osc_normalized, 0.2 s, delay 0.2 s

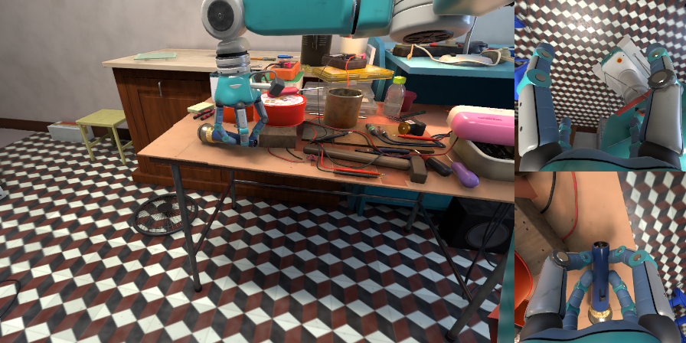R 520 -366 36, -8 -5 -100, 54 84 -9, 25, tips 0 -17 122, 19 0 121, 0 21 122, -20 0 122. L 414 -68 421, 0 0 -100, 0 -100 0, 126, tips 0 73 123, 73 0 123, 0 -73 123, -73 0 123. Camera 148 -61 251, 63 -58 -52, -68 -73 0

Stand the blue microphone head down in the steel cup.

[-0.007, -0.012, 0.191, -0.135, 0.121, 0.136, 0.85, 0.000, 0.000, 0.000, 0.000, 0.000, 0.000, 0.000, 0.000, 0.000, 0.000, 0.000, 0.000, 0.000, 0.000, 0.000, 0.000, 0.000, 0.000, -1.00, 0.000, 0.000, 0.000, 0.000, 0.000, 0.000, 0.000, 0.000, 0.000, 0.000, 0.000, 0.000]
